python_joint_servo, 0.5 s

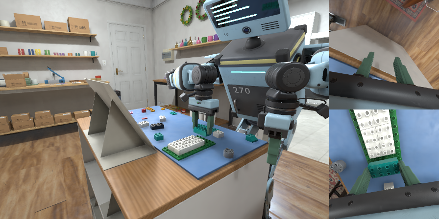R joints 114 9 -80 85 -101 97 75, 522 14 68, 1 1 -100, -2 -100 -1, 62. L joints 127 50 -97 100 -89 85 -27, 538 272 68, 1 0 -100, 97 23 1, 45. Torso joints 317. Base. Camera 1013 414 304, -59 -77 -24, -79 61 -2
right.servo_j([1.984, 0.154, -1.400, 1.477, -1.756, 1.691, 1.316])
right.gripper.move(0.062)
left.servo_j([2.209, 0.867, -1.697, 1.740, -1.547, 1.480, -0.473])
left.gripper.move(0.045)
torso.move(0.317)
base.move(0.000, 0.000, 0.000)

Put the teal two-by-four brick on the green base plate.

right.servo_j([1.955, 0.149, -1.423, 1.448, -1.780, 1.663, 1.294])
right.gripper.move(0.053)
